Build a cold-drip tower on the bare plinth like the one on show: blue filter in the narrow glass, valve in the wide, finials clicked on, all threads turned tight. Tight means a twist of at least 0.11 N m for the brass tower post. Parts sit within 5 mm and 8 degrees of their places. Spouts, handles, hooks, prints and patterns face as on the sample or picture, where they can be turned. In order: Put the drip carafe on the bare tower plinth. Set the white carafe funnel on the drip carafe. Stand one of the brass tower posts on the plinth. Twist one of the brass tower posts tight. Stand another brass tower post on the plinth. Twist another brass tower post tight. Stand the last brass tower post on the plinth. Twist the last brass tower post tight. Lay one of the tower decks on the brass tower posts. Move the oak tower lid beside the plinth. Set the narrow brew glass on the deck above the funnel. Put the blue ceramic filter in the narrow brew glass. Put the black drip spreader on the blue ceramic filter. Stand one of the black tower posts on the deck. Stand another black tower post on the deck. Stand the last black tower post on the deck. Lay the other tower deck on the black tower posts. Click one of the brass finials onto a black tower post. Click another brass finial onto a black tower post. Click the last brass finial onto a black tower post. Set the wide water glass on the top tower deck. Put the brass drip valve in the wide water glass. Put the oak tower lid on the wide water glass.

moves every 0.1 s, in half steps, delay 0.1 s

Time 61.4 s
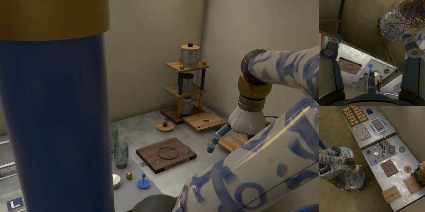C525 R555606396500600499415499447142t500418647i571541647m429541647e555529316

hold
B501497500
B504489500
B509478501
B513467502
B516458502
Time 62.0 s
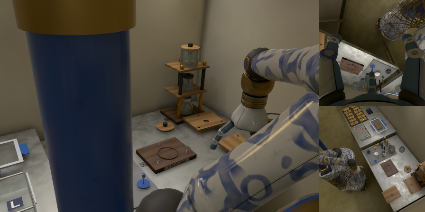C525 R561606404500600499416500446142t500418647i571541647m429541647e561529324

B519450502
B521444502
B523441502
B524439502
B523440502
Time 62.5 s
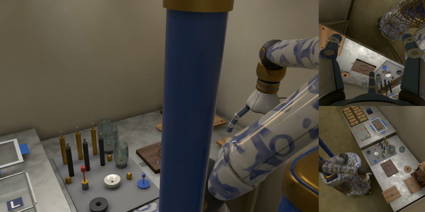C525 R580606430500600499416500446142t500418647i571541647m429541647e580529350

B522443502
B520448502
B518455502
B515462502
B510472501
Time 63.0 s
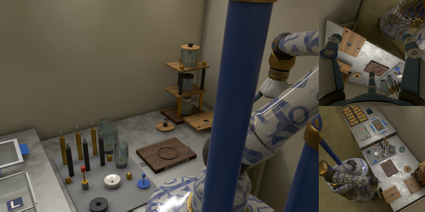C525 R596606454500600499416499445142t500418647i571541647m429541647e597529374

B506483500
B502494500
hold
hold
hold
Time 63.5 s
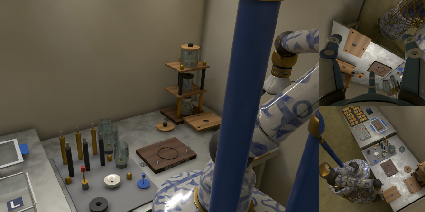C525 R599606457500600499416499445142t500418647i571541647m429541647e600529378

hold
hold
R500498500
R498490503503502499500
R492472509507506497500
R479450518512512493500e458470492
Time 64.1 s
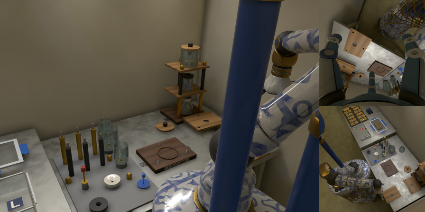C525 R598605458500600501416501446142t500418647i571541647m429541647e599527377

R467430526515518491500e434456491
R448416533519522489500e419450493
R428414542521522490500e403448499
R405426551518522490500e388450516
R384450558514522493500e381456533
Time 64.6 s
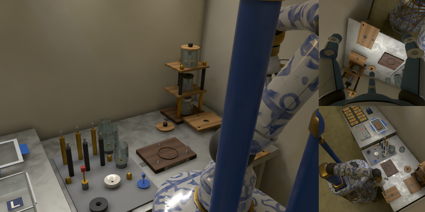C525 R585584467512598516408517464142t500418647i571541647m429541647e575514377

R368480565512520496500e379464551
R359516564504520500500e385476568
R361552560497518508500e399490583
R366580554491518513500
R379596541489518517500e436512592
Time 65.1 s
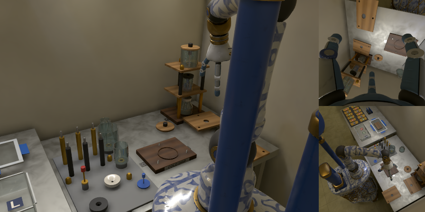C525 R549588484516597516403519483142t500418647i571541647m429541647e545509397

R390600527488518518500e454518587
R409592515485518519500e472520577
R428576508485514519500e483520563
R448554502490510515500e492516545
R471530500495508511500e498508525
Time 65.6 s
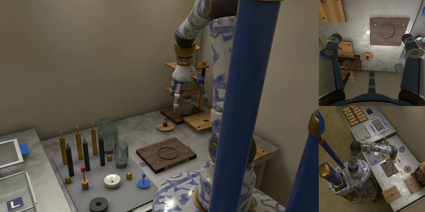C525 R524612489503600501400503497142t500418647i571541647m429541647e537514417

R488512500e501502510
hold
hold
hold
hold
R478502508500502500500t500505500i496498500m504498500
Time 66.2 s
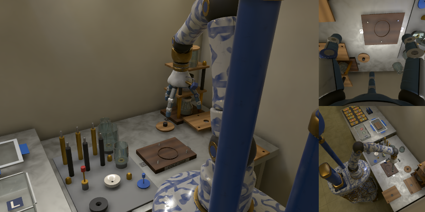C525 R521615489500600500400500500142t500418647i571541647m429541647e537515418

R455506518502506501500t500511500i491495500m509495500
R429510528502512501500t500512500i490494500m510494500
R412512536503518502500t500510500i491495500m509495500
R403516540502520504500t500507500i491495500m509495500
R400518540504520505500t500505500i491495500m509495500
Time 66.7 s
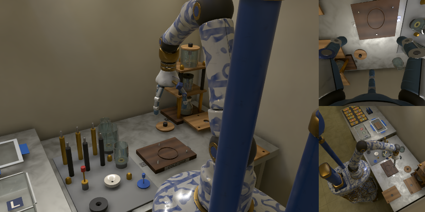C525 R504617496499600501401499510121t500432647i559534647m441534647e529520427

R400518540504520505500t500505500i491495500m509495500
R402520542504520505500t500506500i491495500m509495500
R404522543504520505500t500507500i491494500m509494500
R402522542504520505500t500508500i491494500m509494500
R402524542504520505500t500508500i490494500m510494500
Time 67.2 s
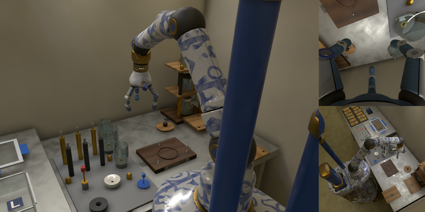C525 R477623508497600504404496529094t500441647i546526647m454526647e514533439

R404526543504520505500t500508500i490494500m510494500
R405530544504520505500t500508500i496498500m504498500
R408534543504520505500t500508500i496498500m505498500
R417546530503518507500t500510500
R430554519503518507500t500504499i492496498m508496498
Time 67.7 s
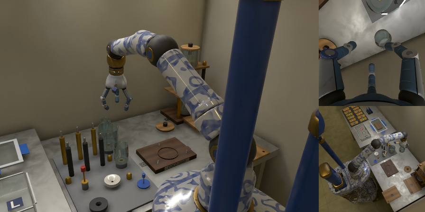C525 R451631519495600507412492546071t500453647i537521647m464521647e499558449

R453548515t500516496i477487492m522487492
R472538513503504502500t500502500i498499500m501499500
R489520510502502501500t500501501i506503502m494503502
hold
Ri507504501
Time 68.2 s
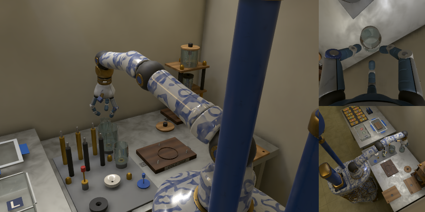C525 R442641522494599508415490552057t500461647i531518646m469518646e495571452

hold
hold
hold
R499512494
R498528489
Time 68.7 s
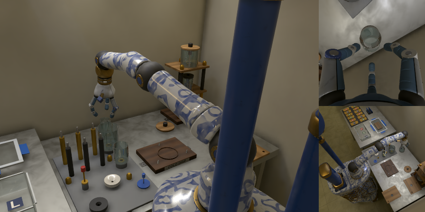C525 R442642521494599509415490552064t500460647i535520647m466520647e495571451

R499536490498498499500
R500536496t500503500i497499500m503498500
R500532500498500499500t500506500i496497500m505497500
R500522500i496497500
R500510500t500506500i496497500m505497500
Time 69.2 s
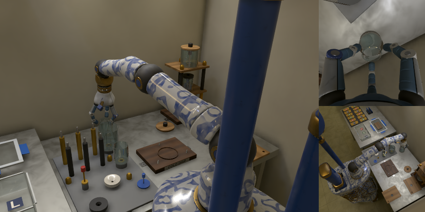C525 R442651520494600507415491552055t500465647i532518647m469518647e494574452

Rt500501500i498499500m501499500
Rt500506498i493497498m507496498
R500500500t500503500i498499500m503499500
Rt500505500i496498500m505497500
Rt500502500i498499500m503498499
Rt500508497i489494496m511493495
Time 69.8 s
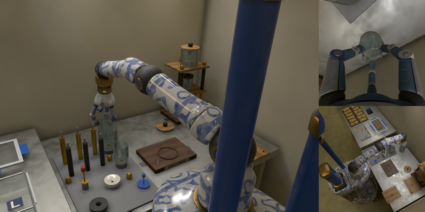C525 R442651520494600507415491552045t500470647i527516646m474515647e494574452

Rt500514494i482489492m519489491
Rt500516494i480488491m520488491
R501496498t500515494
R504484498i481489492
R509466494
R528450487
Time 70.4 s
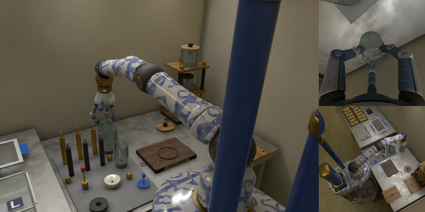C525 R443648519494600507415491552043t500471646i526515646m475515646e495570451

R546440480500504500500
R565448466498506499500
R578462453498506499500
R584470447
R587474446498506499500
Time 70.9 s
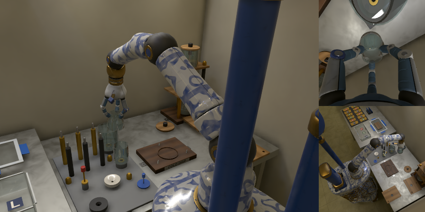C525 R460636510494600508417491555043t500471646i526515646m475515646e505542441

R587480446498506499500
R587484446498506499500
R587488446498506499500
R588492448498506499500
R588496448498506499500
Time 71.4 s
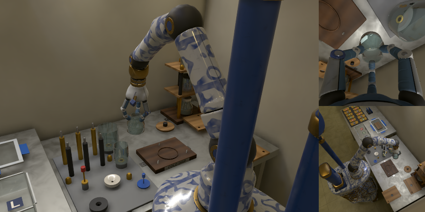C525 R484632495494599508421490560043t500471646i526515646m475515646e519524429

R590500449498506499500
R587506449497506498500
R586512451497506498500
R579522455498504499500
R565532461
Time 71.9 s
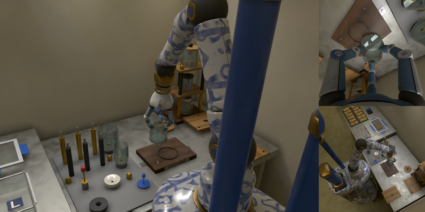C525 R507635481494600508424490564043t500471646i526515646m475515646e530516420

R540536476499502497500
R518532490
R506520499
hold
hold
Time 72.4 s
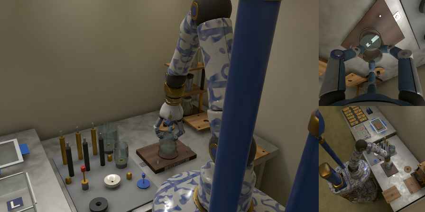C525 R513641478496600508424491565043t500471646i526515646m475515646e531517421

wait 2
R500504500i480490491m518488491
R501508498
R501510498
R500510500498500499500
R502510501
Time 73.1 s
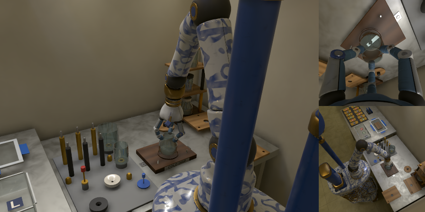C525 R513643478496600508424492565043t500471646i526515645m475514646e530518423

R502510501e491506506
R500510500t500513495i483490493m517490492e492506505
R498508499t500506498i492496497m508495497e495504504
Rt500499500i500500501m500500501e499502502
Ri501501500m499500500
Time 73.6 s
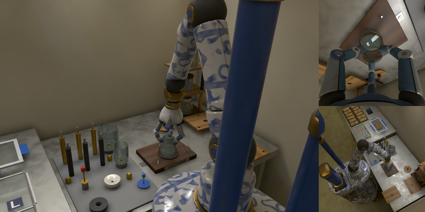C525 R513646478496600507424492565044t500471646i526516646m474514646e529519424

Rt500498500i501501500m499501500
Rt500498500i502501500m499501500
Rt500496500i503502500m497502500
Rt500492500i507504500m493504500
Ri506503500
Rm495503500
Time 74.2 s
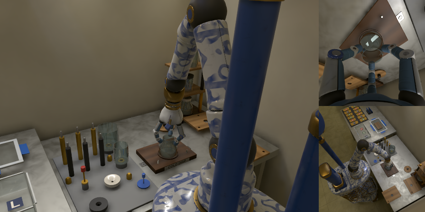C525 R513646478496600507424492565057t500463646i532519646m469518647e529519424

hold
R500486500
R498466499
R484448485499504502500
R464438467497508501500t500498500i502501500m499501500
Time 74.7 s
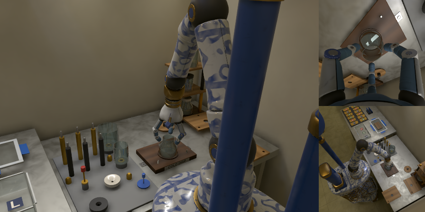C525 R513641477496600507425492565063t500460646i534520646m465519647e530516419

R443448452497510498500t500497500i503501500m497502500
R431464441497510498500
R425480435496512500500
R423490434496512500500
R422500433496512500500
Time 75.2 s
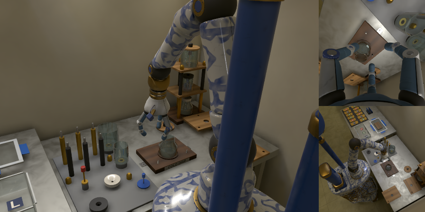C525 R496630462498600505432495573069t500458646i537521646m463521646e529513407

R422508433496512500500
R423516434496512500500
R425526435496512500500
R427538439494512501500
R434550443496512502500
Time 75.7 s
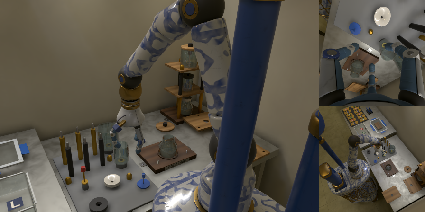C525 R475635444500600502441499580069t500458646i537521646m463521646e518516406

R448562455497512501500
R460570467497510501500
R475562479497506501500
R489546491
R498526499
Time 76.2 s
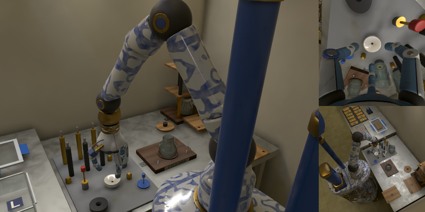C525 R464651435501600500448501585069t500458646i537521646m463521646e504523409

R502510501
hold
hold
hold
R500518500
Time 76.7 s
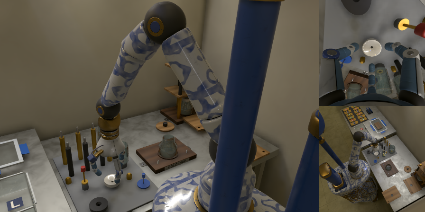C525 R464654435500600500448501585069t500458646i537521646m463521646e503524410

R500536500t500502500i498499500m502499500
R500538500t500504500i496498500m504498500
R503528499t500504500
R503516499t500504500i496498500m504498500
R500506500t500501500i499499500m502499500
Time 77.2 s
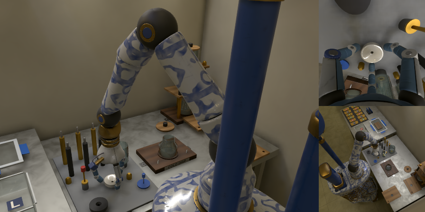C525 R464662435501600500448501585061t500461646i533519646m466519647e499528413

Rt500505499i493496499m507496498
Rt500504500i497498500m504498500
Ri496498500m504498500
Rt500503501i501501501m499501501
Rt500504500
Rt500501500i498499500m502499500
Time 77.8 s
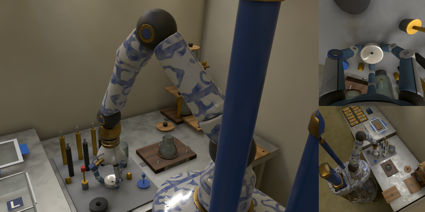C525 R464662435500600500448501585053t500467647i531518647m470518647e498528413

Rt500505499i491495498m509495498
Rt500509497i485491495m515491495
Rt500512496i483490494m517490494
R500496500i484492494
R500478500
R502458501
R508430505
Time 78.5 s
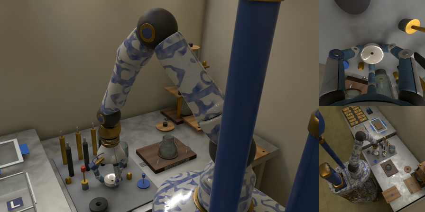C525 R464659435500600500448500585049t500469646i529516646m471516646e501526411

R516410515500502500500
R539412532
R558426550
R570440562499502497500
R574452566
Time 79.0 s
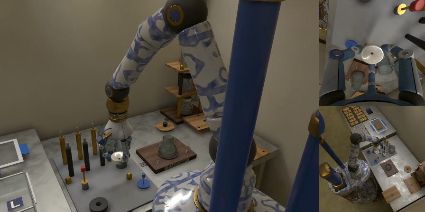C525 R473637443500600500448500586049t500469646i529516646m471516646e519516407

R579462570500502500500
R580466571500502500500
R582470572
R582476572501502498500
R584482573501504498500
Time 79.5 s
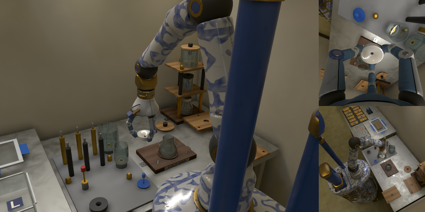C525 R495628462499600499450500586049t500469646i529516646m471516646e530513409

R580494571i485491494
R568522560
R550548544
R526552526501502498500
R507544507e478514526
